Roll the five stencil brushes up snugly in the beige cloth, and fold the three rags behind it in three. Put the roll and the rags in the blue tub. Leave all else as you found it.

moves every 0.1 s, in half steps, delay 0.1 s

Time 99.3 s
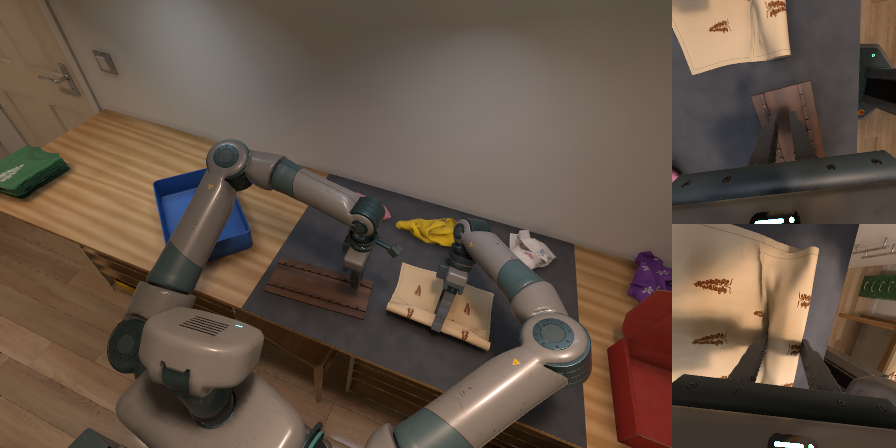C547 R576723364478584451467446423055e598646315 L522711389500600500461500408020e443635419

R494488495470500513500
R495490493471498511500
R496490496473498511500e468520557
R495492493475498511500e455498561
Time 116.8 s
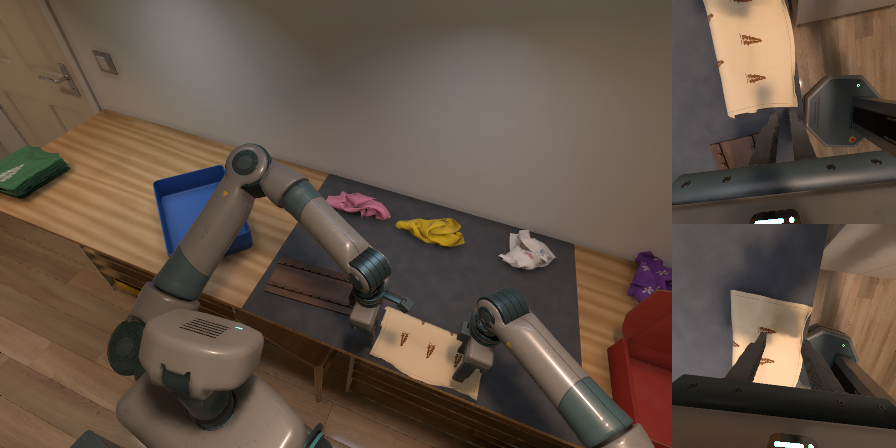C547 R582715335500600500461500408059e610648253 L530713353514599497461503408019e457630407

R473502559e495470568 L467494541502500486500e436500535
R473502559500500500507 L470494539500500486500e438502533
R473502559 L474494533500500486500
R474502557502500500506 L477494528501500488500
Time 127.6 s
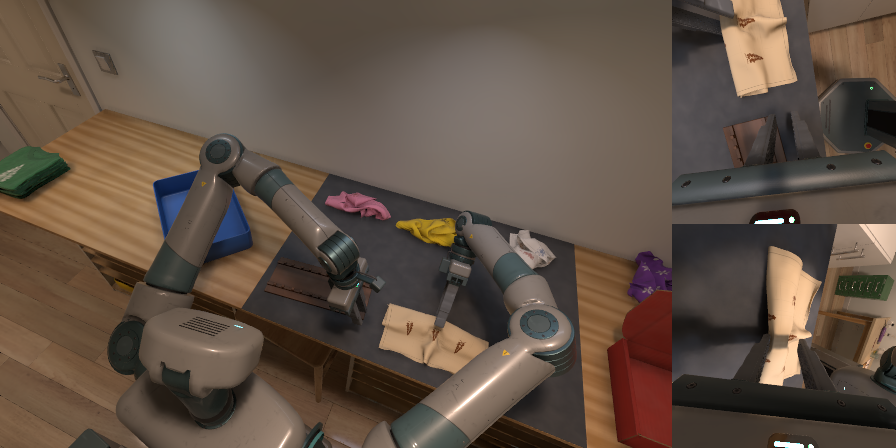C547 R576717363475577441470436429047e596648319 L523711363525597498461509408025e441630416

R509476511515500494505 L513500505501500508508
R514484502519500492500 L521502508499500510500
R519492492523500490505 L527502511499498510508
R524496483525500489500e521478438 L531502513499498510500
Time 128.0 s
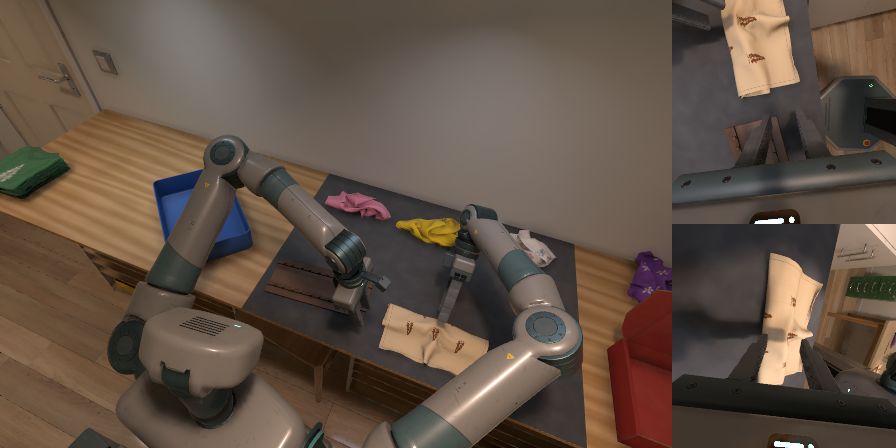C547 R578713365478582448468443424055e596645316 L525712364522598498460507408041e444631415

R529498477528500487505 L535504514501500510509
R533498471528500487500 L537504514501500512500
R536498468528500487505 L539504514501500512508
R540498466527500489500 L539504514499500510500
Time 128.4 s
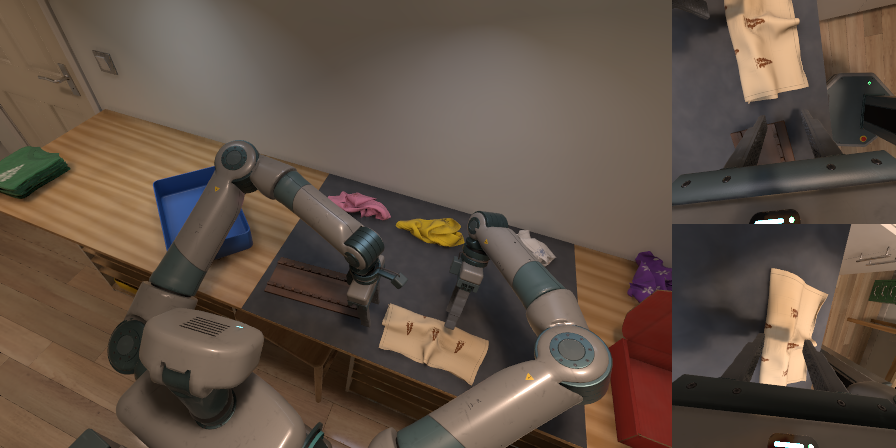C547 R583713362483590461465457417065e601641304 L531713366515599498460504408058e450633413

R538498466529500489505 L537504512499500510508
R536498468530500487500 L535504512499498510500
R534498469528500487504 L533504510501498510504
R529500471523500488500e516506423 L530506505501500508500
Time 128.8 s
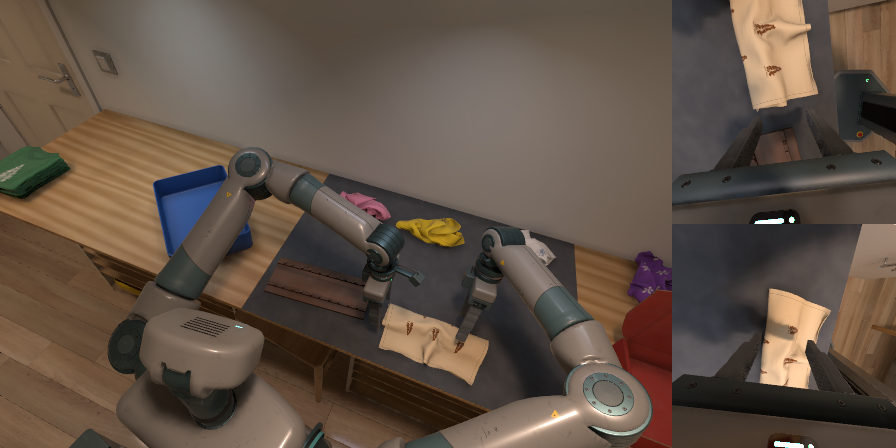C547 R590714357489596476462474411075e605641289 L538714369509600497460501408074e457636411

R523504472519500492504 L526508501503500506504
R519506474517500494500 L526508499503500506500
R517510476515500494503 L525510497503500506504e539506474
R515510475515500494500 L525508497
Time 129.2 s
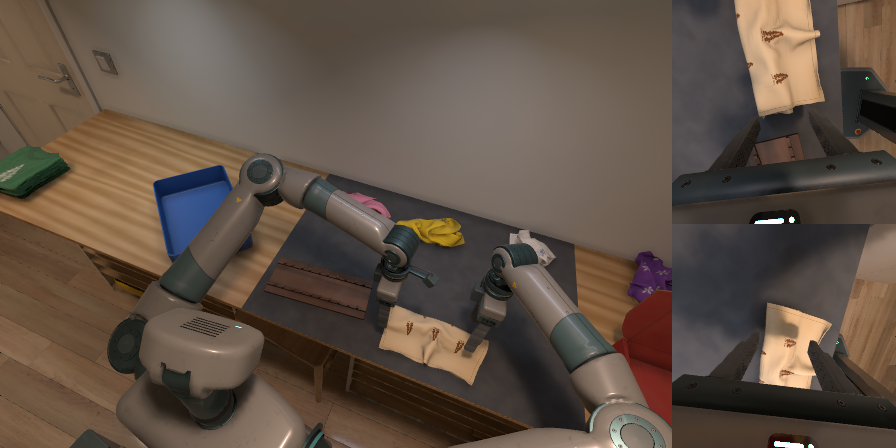C547 R594714353495599488461487409083e608643276 L543715369504600498461500408082e464637408

R513510477513500493504 L523508496504500504503
R510508481513500493500 L519506496504500504500
R508506485513500493500 L514506498504500504500
R505504490 L508504499
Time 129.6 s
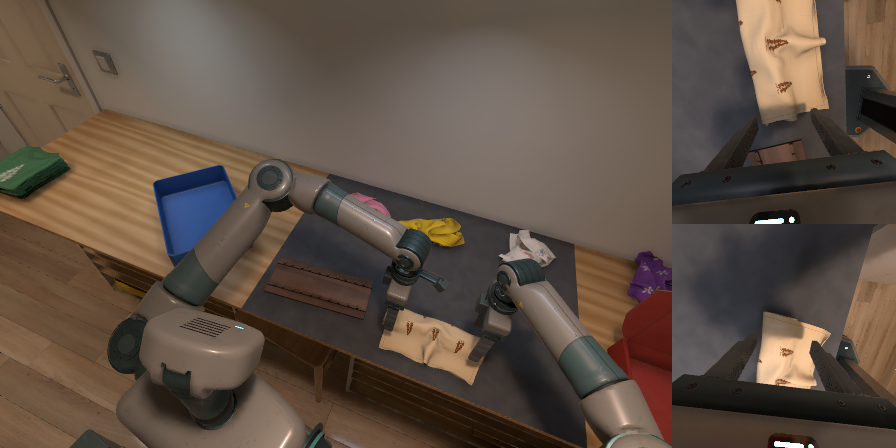C547 R597716349498600496461495408090e610646268 L547716369501600500461500408089e469638404

hold
L498500500500500500500
R496498500502500500500
L498498500
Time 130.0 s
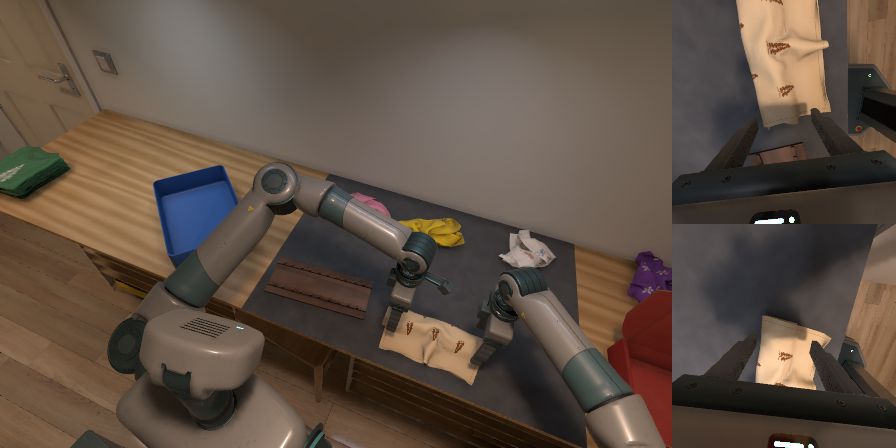C547 R598717348500600500461500408090e610647264 L548717369499600501461500408089e471639403

hold
hold
R498496500
hold
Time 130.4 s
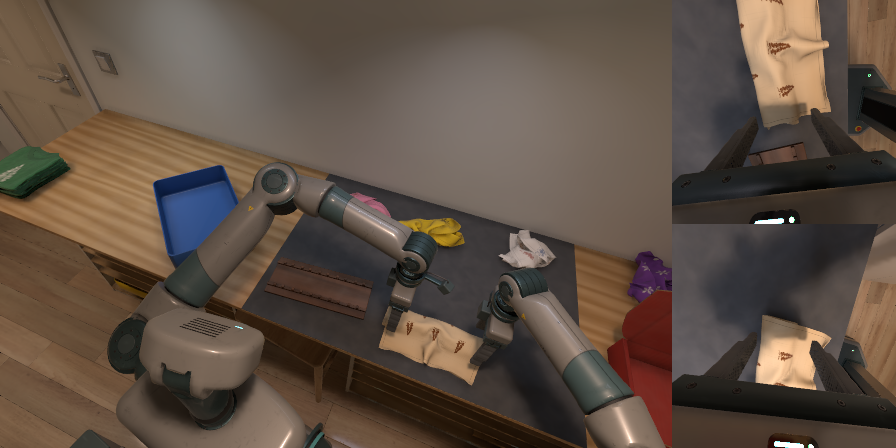C547 R598717348500600500461500408090e610647263 L548717369499600501461500408089e471639403

R500496500
hold
hold
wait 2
R490496497504500500485 L501498492503500494485
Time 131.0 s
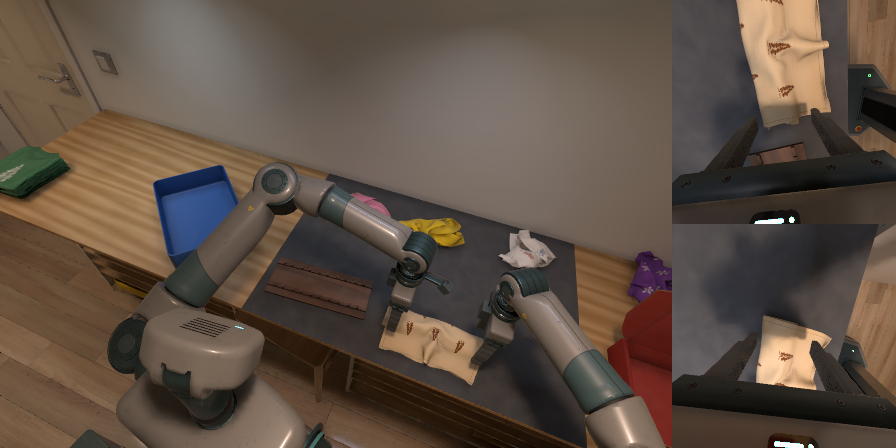C547 R598717348500600500461500408090e610647264 L548717369499600501461500408089e471639403

R482496496510500503470 L504498484503500490470
R473498491513500505500 L509498477505502487500
R467498488515498506485 L511500469506502485485
R461500486515498506500 L514500465506502485500
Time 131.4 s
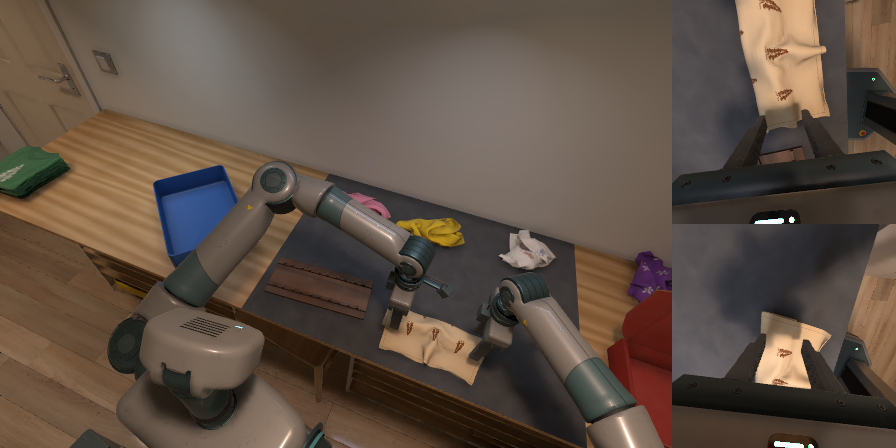C547 R596717347498600505461504408047e611649261 L550717367505600503460504408046e471638402

R459500486515498506485 L514500461506502483485
R457500485515498508500 L514500459506502483500
R455498485517498508485e499520456 L515500457506502483485e510482479
R457498485517498508500 L517500458506502483500
